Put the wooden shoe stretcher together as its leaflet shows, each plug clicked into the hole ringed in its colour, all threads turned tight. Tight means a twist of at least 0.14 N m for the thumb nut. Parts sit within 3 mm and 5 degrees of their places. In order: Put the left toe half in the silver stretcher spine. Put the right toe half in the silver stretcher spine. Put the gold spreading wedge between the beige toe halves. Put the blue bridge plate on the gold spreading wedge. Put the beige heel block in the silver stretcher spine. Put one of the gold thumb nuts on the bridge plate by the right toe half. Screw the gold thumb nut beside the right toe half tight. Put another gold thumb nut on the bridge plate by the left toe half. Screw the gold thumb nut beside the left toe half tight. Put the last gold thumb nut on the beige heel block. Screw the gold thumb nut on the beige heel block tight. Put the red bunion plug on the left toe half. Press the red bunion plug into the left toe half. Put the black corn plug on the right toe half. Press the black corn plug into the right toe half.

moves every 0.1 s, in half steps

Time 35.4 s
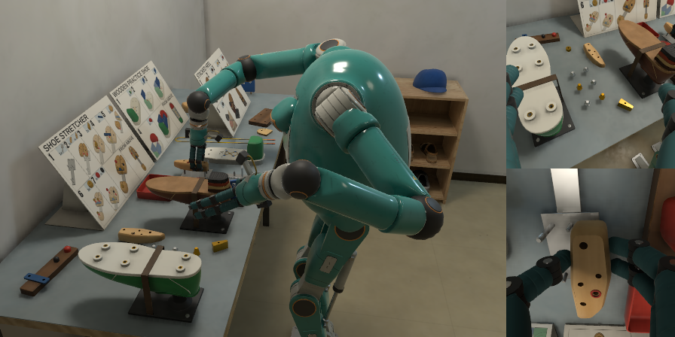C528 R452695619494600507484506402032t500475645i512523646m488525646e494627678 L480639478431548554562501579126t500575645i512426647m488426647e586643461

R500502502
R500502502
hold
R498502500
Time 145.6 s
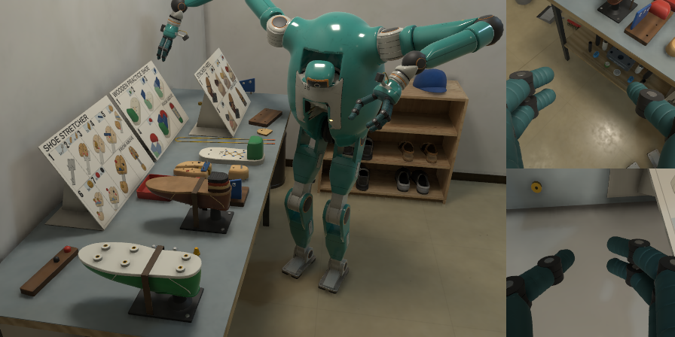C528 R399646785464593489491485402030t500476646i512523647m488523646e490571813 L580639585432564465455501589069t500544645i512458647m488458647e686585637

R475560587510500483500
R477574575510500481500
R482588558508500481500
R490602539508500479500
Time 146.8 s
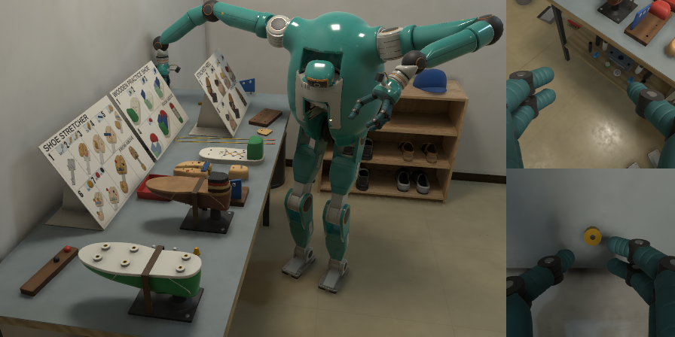C528 R395694804500600500489500401030t500476646i512523647m488523646e457596789 L580639585432564465455501589069t500544645i512458647m488458647e686585637

hold
hold
hold
R500496502
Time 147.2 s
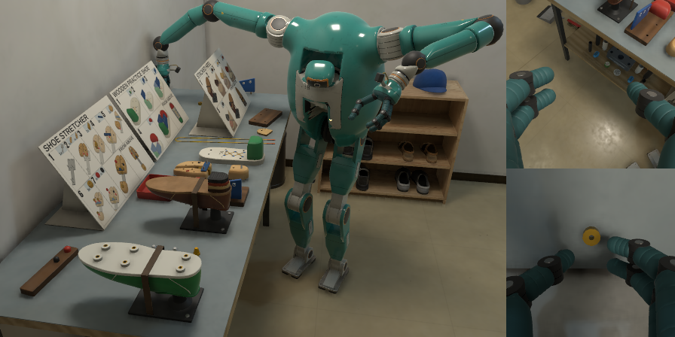C528 R395694803500600500489500401030t500476646i512523647m488523646e457596789 L580639585432564465455501589069t500544645i512458647m488458647e686585637

hold
hold
hold
R502514500
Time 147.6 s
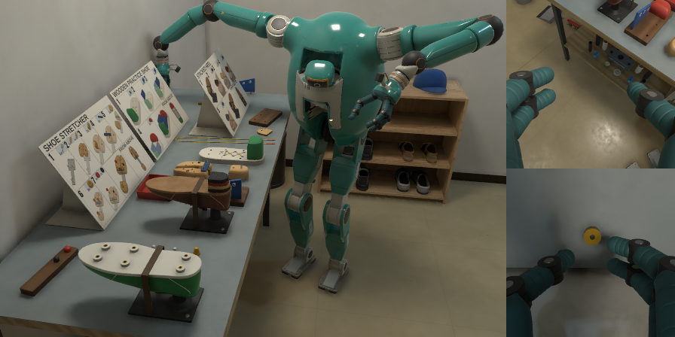C528 R395693804500600500489500401030t500476646i512523647m488523646e457596789 L580639585432564465455501589069t500544645i512458647m488458647e686585637

R504528500498502500500
R504538500
R502540500
R500536498
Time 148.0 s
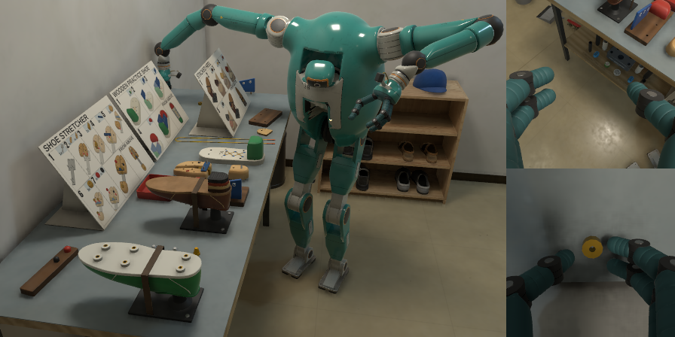C528 R396702803500600499489500401030t500476646i512523647m488523646e456600788 L580639585432564465455501589069t500544645i512458647m488458647e686585637

R500526500
R500514500
hold
Rt500499500
hold
Rt500504500i500496500m500497500
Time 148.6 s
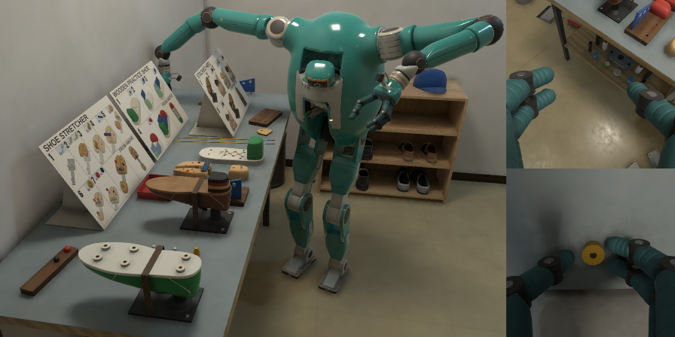C528 R396704803500600500488500401030t500476645i512523647m488523646e455603788 L580639585432564465455501589069t500544645i512458647m488458647e686585637

Rt500511500i500489500m500489500
R502502498t500503500i500498500m500498500
Rt500506498i500496499m500496499
Rt500506498i500495499m500496499
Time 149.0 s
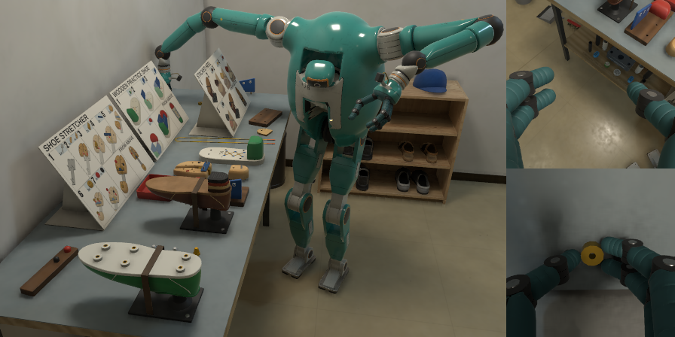C528 R396704803500600500488500401019t500482645i512518647m488518646e455602788 L580639585432564465455501589069t500544645i512458647m488458647e686585637

hold
hold
R500496500i500496499
R500490500t500502500i500497499m500499500
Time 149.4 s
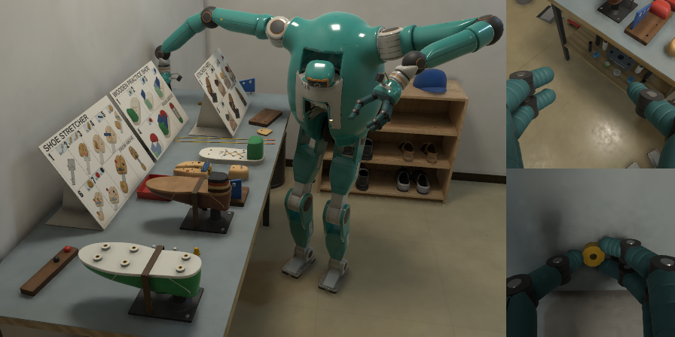C528 R396704803500600499489500401014t500485645i512516647m488515646e456602788 L580639585432564465455501589069t500544645i512458647m488458647e686585637

R500480500
R500472500t500502499
R500470500t500503499
R500472500
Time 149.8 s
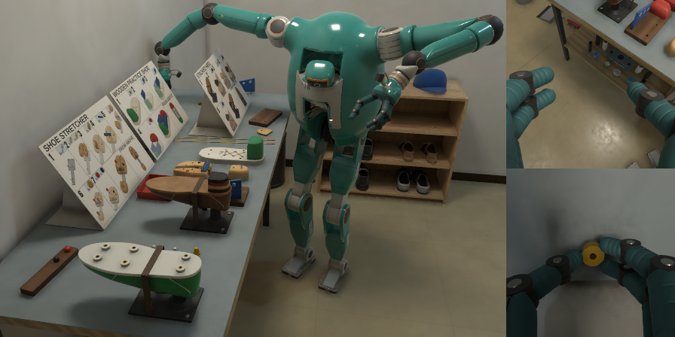C528 R396699803500600499488499401015t500484645i512516647m488515646e457598790 L580639585432564465455501589069t500544645i512458647m488458647e686585637

R500484500
hold
R500500500
hold
R500494500500498500500 L496500502t500496500i500504500m500504500
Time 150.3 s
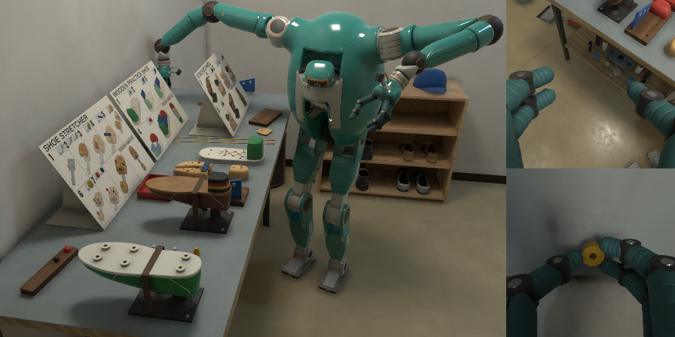C528 R396697803500600499488499401014t500484645i512516647m488515646e457597790 L580639585432564465455501589069t500544645i512458647m488458647e686585637

R500470500500490500500 L477500508500506500500t500495500i500505500m500505500
R500440500500480500500 L453504515500514500500t500495500m500505500
R498412500500472500500 L428516521500522502500t500495500i500505500m500505500
R496398496500468500500 L410526527498528502500t500495500i500505500m500505500
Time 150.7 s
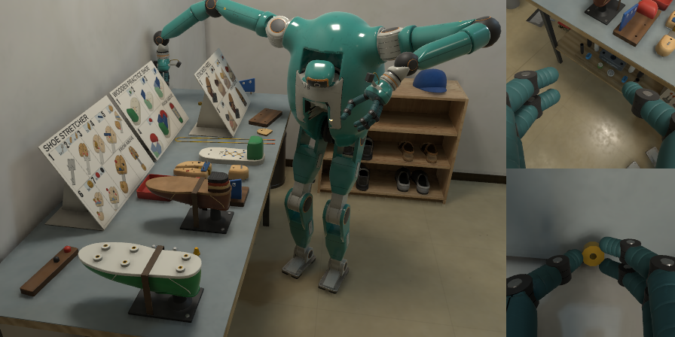C528 R396685803500600499502499400014t500484645i512516647m488515646e461590793 L571641588429564472463500593059t500538645i512463647m488463647e681585631

R495392492500464500500 L402532530498530502500t500495500i500505500m500505500
R496392484500464500500 L403536532500530500500t500495500i500505500m500505500
R499396472500464500500m500498500 L405538532500528500500t500495500i500505500m500505500e422518445
R502402458500464500500t500504499i500496499 L405538532500528502500t500495500i500505500m500505500
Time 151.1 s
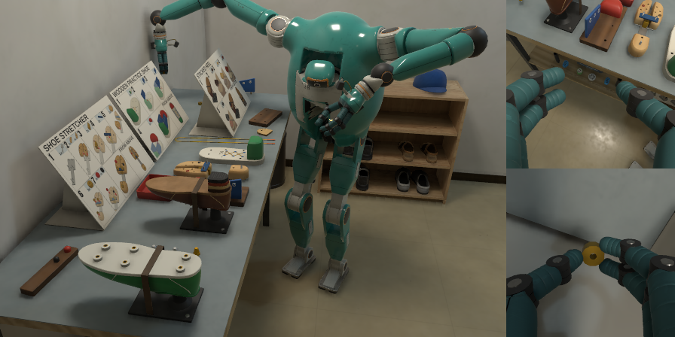C528 R395662800500600500527500404014t500484645i512516647m488515646e467582798 L550648595424564488485501599047t500533645i512469647m488469647e665590618

R506414437500462500500m500497499 L404540530500530502500t500495500i500506500m500505500
R510426421500462500500t500505498i500495498 L406542529500530502500t500495500i500506500m500505500
R513442410500462498500m500496499 L406544529500530502500t500495500i500506500m500506500
R513454404500464498500t500505498m500497499 L406544529500530502500t500495500i500506500m500505500
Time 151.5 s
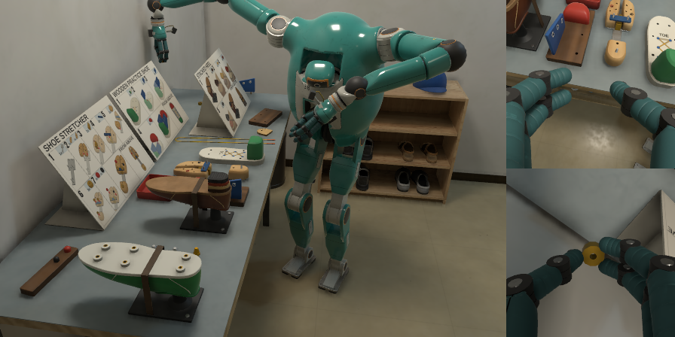C528 R397646784500600500553500415013t500485645i512516647m488515646e470578799 L530657602422563505507500600035t500527645i512475647m488475647e647599609

R514464398500464500500t500503499i500496499m500498499 L406544529500530502500t500495500i500506500m500505500
R516472396500464500500 L406546529500530502500t500495500i500506500m500505500
R518478396498466498500 L408548529500528502500t500495500i500506500m500505500e401566498
R518482394498466498500 L409548531500528502500t500495500i500506500m500506500
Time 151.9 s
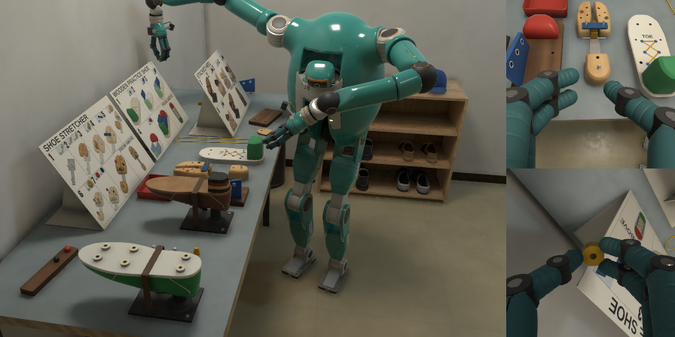C528 R400639761501600500573500432014t500484645i512516647m488515646e466580795 L510667609425562523529500596022t500520645i512482647m488480647e626615606

R520486394500468500500 L410548529498528502500t500495500i500506500m500506500
R522490393500468500500 L418554526500528500500t500495500i500506500m500506500
R526492395500468500500 L439550518500522500500t500495500i500506500m500506500
R528492395500468500500 L465544510500516500500t500495500i500506500m500506500
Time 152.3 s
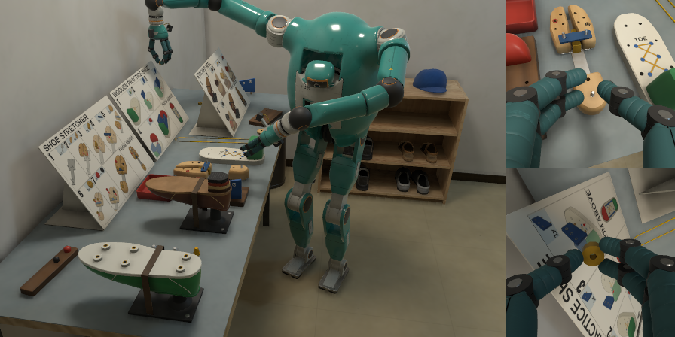C528 R404637738501600500588500452014t500484645i512516647m488515646e460585788 L493678616431562538548500588009t500515645i512489647m488487647e605628612

R530492397500470500500 L486526503498508502500t500495500i500506500m500506500
R532494396500470498500 Lt500495500i500506499m500506499
R536498398498470498500 Lt500495500m500505499
R540500398498470500500 Lt500495500m500504500
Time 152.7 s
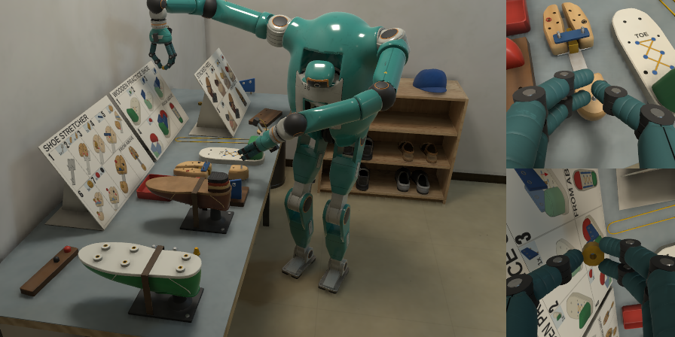C528 R410636718501600501595499470014t500484645i512516647m488515646e453590776 L491681616432561540551501586000t500509645i512495647m488493647e602631614

R542500399500470500500 Lt500497499i500503499m500503499
R544500399500468500500 Lt500497498i500504499m500503499
R546504401500468500500 Lt500497498m500504499
R549504403500470500500 Lt500498499i500502499m500502499
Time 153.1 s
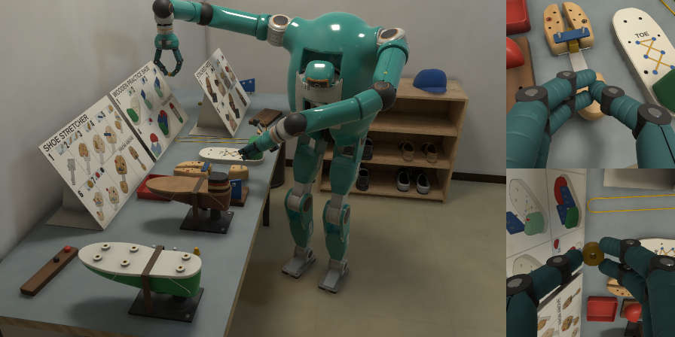C528 R421636693501600501600499496014t500484645i512516647m488515646e449595760 L491681616432561540551501586000t500506645i512497646m488496646e602631614

R553504404500470500500
R555506404500468500500e500508422
R557510408500466500500 L500502500
R557512408500466500500
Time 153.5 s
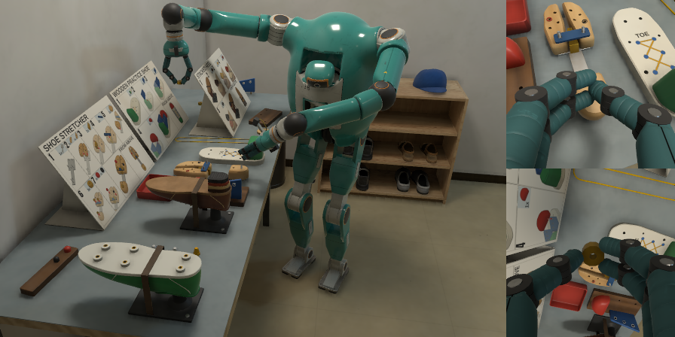C528 R433637673501600502598499520014t500484645i512516647m488515646e448597743 L491681616432561540551501586000t500507645i512497646m488497646e602631614

R559518410500466498500
R559518410498466498500
R560524412498466500500
R558530414500464500500
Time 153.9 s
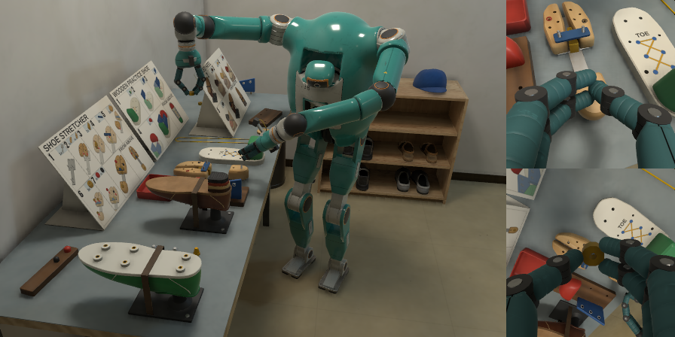C528 R446641653501600502590498544014t500484645i512516647m488515646e452600725 L491681616432561540551501586000t500507645i512497646m488497646e602631614

R556540416500462500500
R554550418498462500500e535516426
R547566429498464500500e532524439
R540580442498464500500e529534449
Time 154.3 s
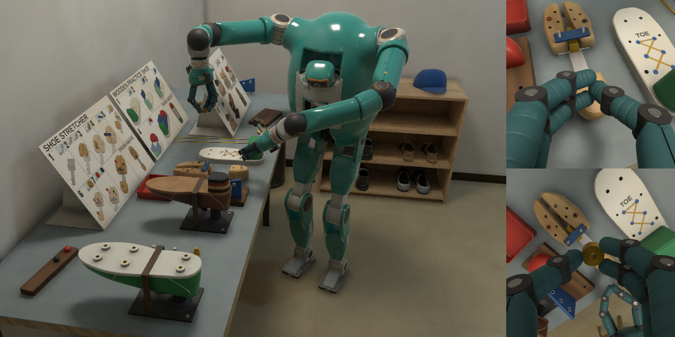C528 R457652636500600502574498567014t500484645i512516647m488515646e459605709 L491681616432561540551501586000t500507645i512497646m488497646e602631614

R528598461500464500500t500505499
R520600476498464500500t500505498i500495498
R513606489498466500500
R508606495498466500500t500505498m500497499
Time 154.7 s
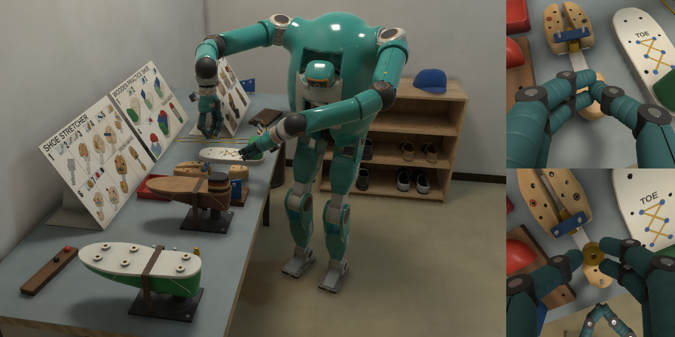C528 R462674630500600502553498585013t500485645i512516647m488515646e463615704 L491681616432561540551501586000t500507645i512497646m488497646e602631614

R504592500500470500500i500496499m500498500
R502570500500478500500i500495499m500497500
R500538500500488500500m500497499
R500514500t500503499i500496499m500498499
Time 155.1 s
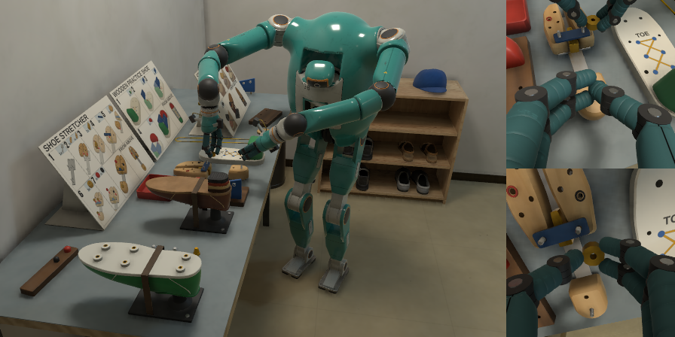C528 R463689630499600503538498592014t500485645i512516647m488515647e465623703 L491681616432561540551501586000t500507645i512497646m488497646e602631614

hold
R500500502 L500500500
hold
hold
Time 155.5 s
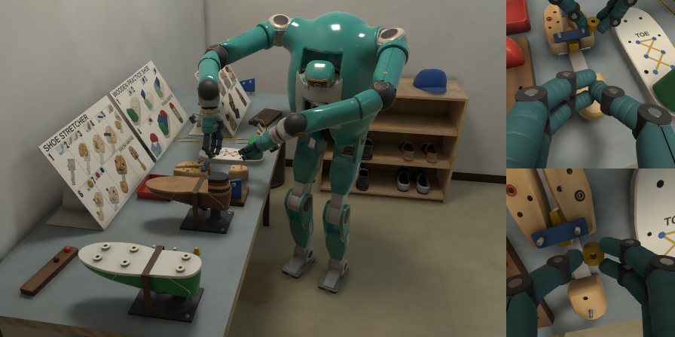C528 R463689630499600503538498593014t500485645i512516647m488515646e465623703 L491681616432561540551501586000t500507645i512497646m488497646e602631614

hold
hold
R500500500 L500502500
R500502498
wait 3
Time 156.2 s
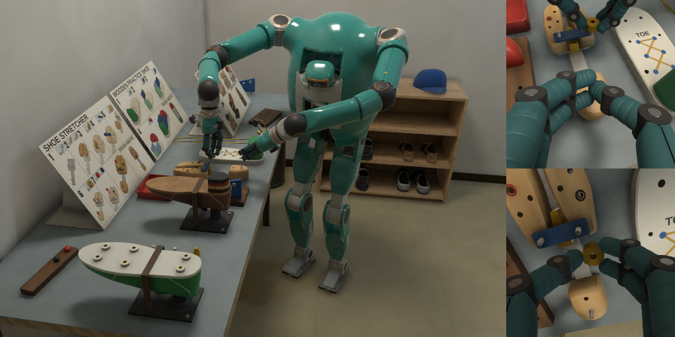C528 R463690630499600503538498592014t500485645i512516647m488515646e465624703 L491681616432561540551501586000t500507645i512497646m488497646e601631614

R488502497
R475504492
R475506490 L500502500
R481506492
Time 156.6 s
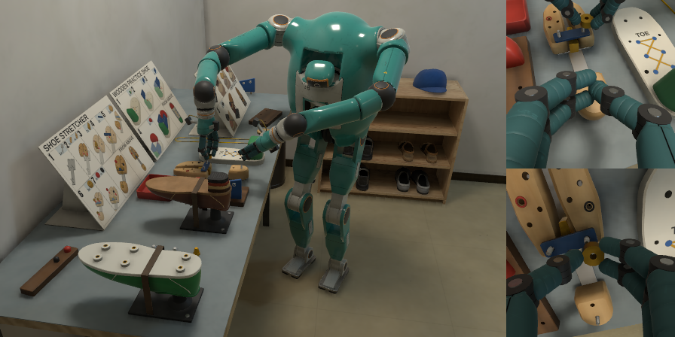C528 R459690629499600503538498592014t500485645i512516647m488515646e466624701 L491681616432561540551501586000t500507645i512497646m488497646e601631614

R489508495
R496506498
R498506500
R500506500
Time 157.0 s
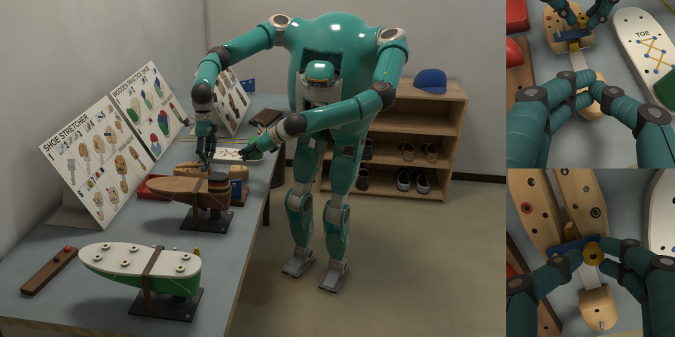C528 R457692628499600503538498592014t500485645i512516647m488515646e467624700 L491682616432561540551501586000t500507645i512497646m488497646e602632614

R500508500
R500506500
R500504500
hold
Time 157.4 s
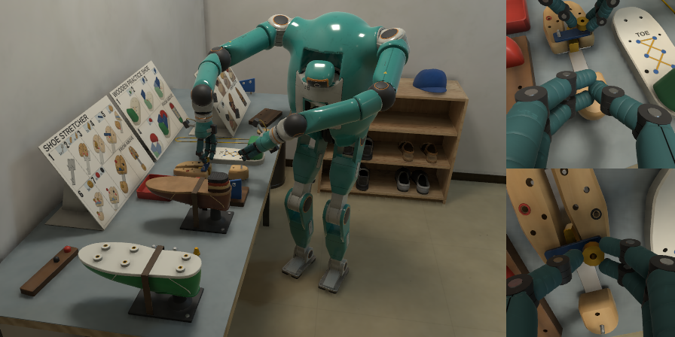C528 R457693628499600503538498592014t500485645i512516647m488515646e468625700 L491682616432561540551501586000t500507645i512497646m488497646e602632614

hold
hold
R500502500
R500506500
R500508500
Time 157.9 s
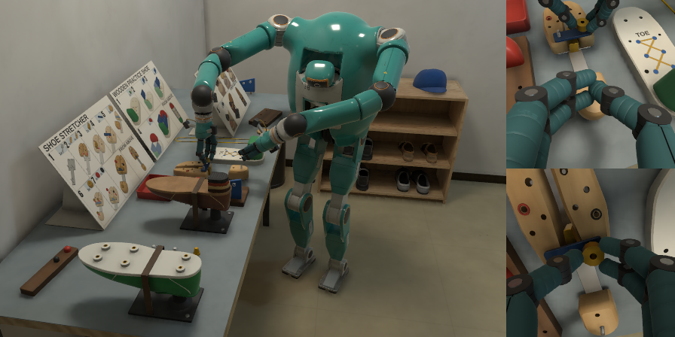C528 R457694628499600503538498592014t500485645i512516647m488515646e468625700 L491682616432561540551501586000t500507645i512497646m488497646e602632614

R500506500
R500504500
hold
hold
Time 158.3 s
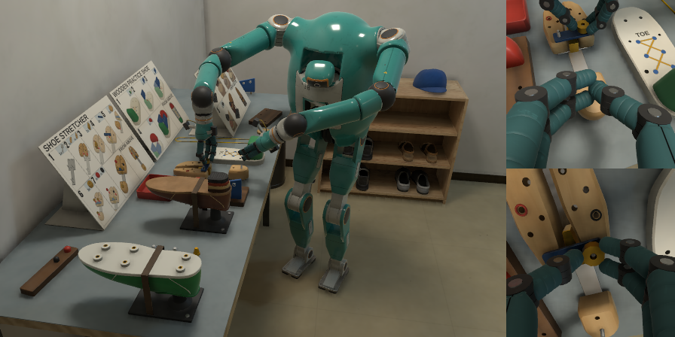C528 R457695628499600503538498592014t500485645i512516647m488515646e468626700 L491682616432561540551501586000t500507645i512497646m488497646e602632614

R498500500500542500500 L496516502500502498500
R496500500500586500500e498498500 L495530507500504498500
R496502500500604500500 L493538507500504500500
R496500500502604500500 L494534505
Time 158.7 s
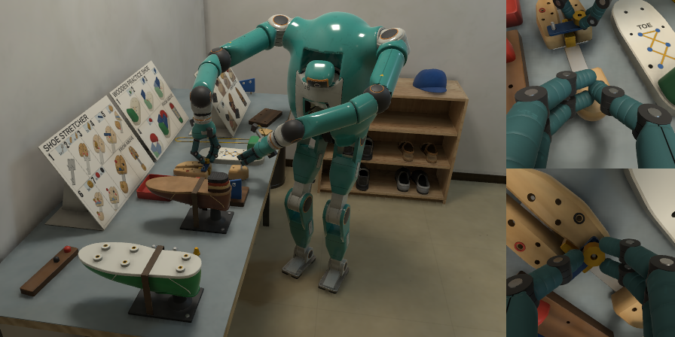C528 R457695628501600502583498555014t500485645i512516647m488516646e468626700 L490688617433562541553501585000t500507645i512497646m488497646e599634616

R498500500502602500500t500504499i500495498m500496499 L498530504500502500500
R498500500502604500500 L500522500
R496500502500604500500 L498518500
R496500502500604500500t500504498e491500509 L500514500
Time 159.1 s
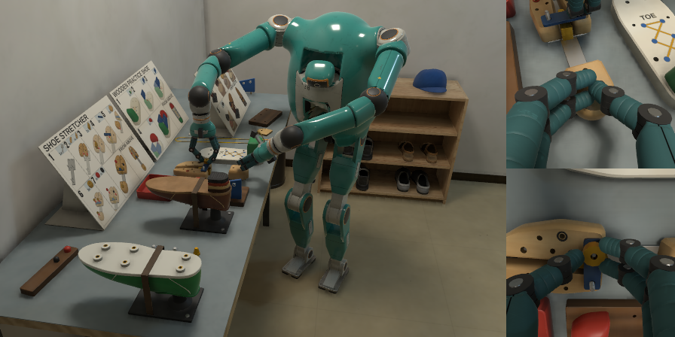C528 R457695629502600501598498482013t500485645i512516647m488515646e467627701 L490692618433562542553501584000t500506645i512497646m488497646e597638618

R498500502502604500500 L500510500
R498500502502604500500 Lt500497499i500503499m500502499
R498500502500604500500
R498500502500604500500
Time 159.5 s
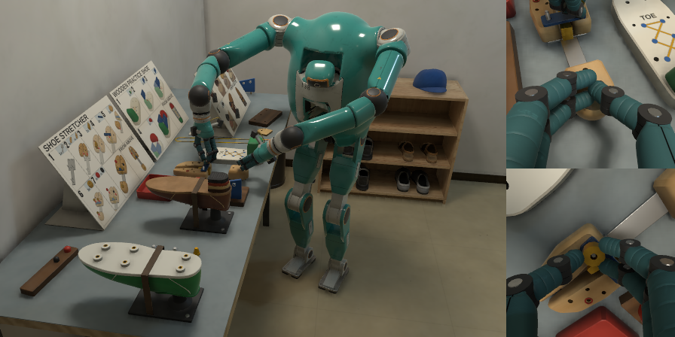C528 R457695629502600499558498419013t500485645i512516646m488515646e466628704 L490692617433561542553501585000t500506645i512497646m488497646e597638618

R500500502502604500500 Li500502499
R500500502502604500500e493502509
R500500502500602500500
R500500502500602500500
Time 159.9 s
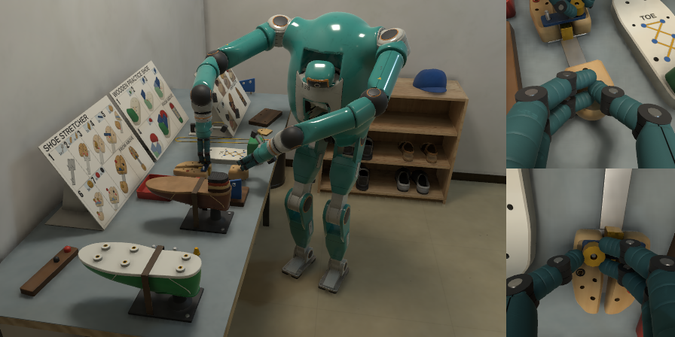C528 R457695630501600497486497401013t500485645i512516646m488515646e465629706 L490692618433561542553501585000t500506645i512497646m488497646e597638618

R500500502502604498500
R500500500502604498500
R500500500502604500500
R500500500502604500500e502502500
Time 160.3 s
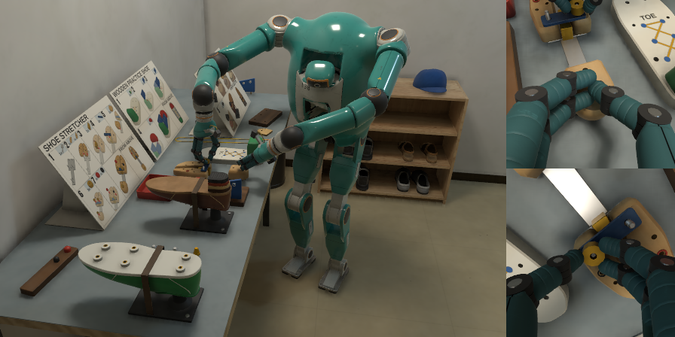C528 R458695630499600497421498439013t500485645i512516646m488515646e465632706 L490692618433561542553501585000t500506645i512497646m488497646e597638618

R500500500500604500500
R500500500500604500500
R500500498502604500500
R500500498502604500500
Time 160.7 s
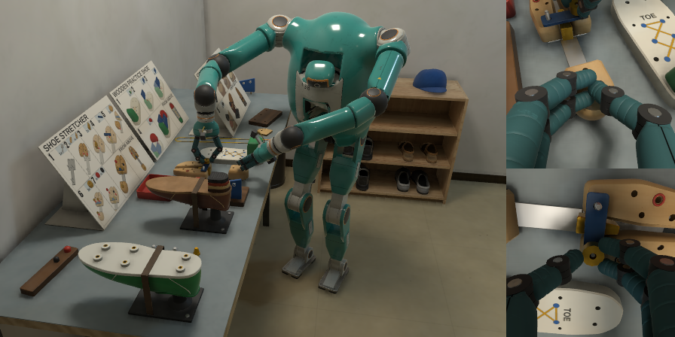C528 R458695629497600497400497501013t500485645i512515646m488514646e466633705 L490692618433561542553501584000t500506645i512497646m488497646e597638618

R500500498502604500500
R500502498502604500500e509502491
R498500496500604498500
R498500496500604500500
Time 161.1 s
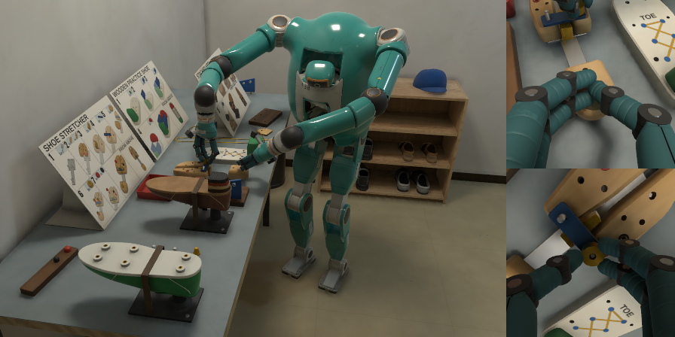C528 R458695629497600500436498577013t500484645i512515646m488514646e468634703 L490692618433561542553501584000t500506645i512497646m488497646e597638618

R498502496502604500500
R498500496502598500500
R498500498500560500500
R498500498500522500500
